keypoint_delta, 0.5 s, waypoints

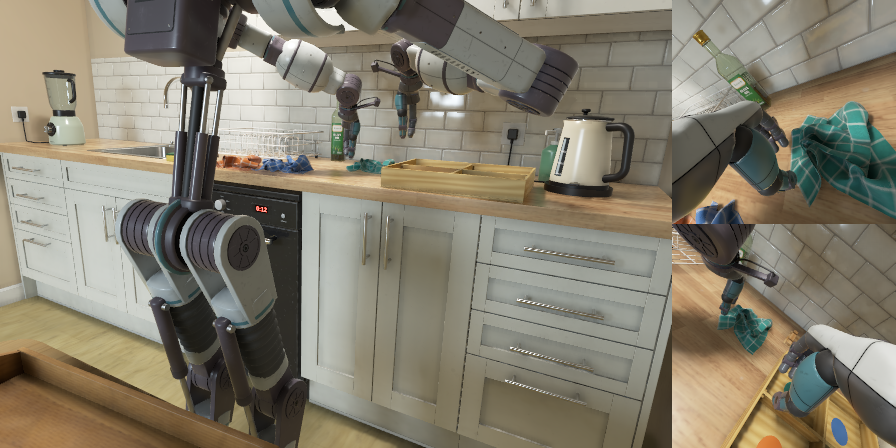R 219 59 1408, 0 100 0, 32 0 95, 35, tips 21 30 153, 30 86 154, 6 86 154. L 60 151 1668, -1 100 1, 2 1 -100, 45, tips 21 -25 153, 30 -91 154, 6 -91 155. Base. Camera 1128, 1 25 97, 100 -3 0

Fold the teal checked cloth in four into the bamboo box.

R500500500498500495500500503t500500499i500500500m500500500 L504545498501501497500500506t500500500i500500500m500500500 B500500500
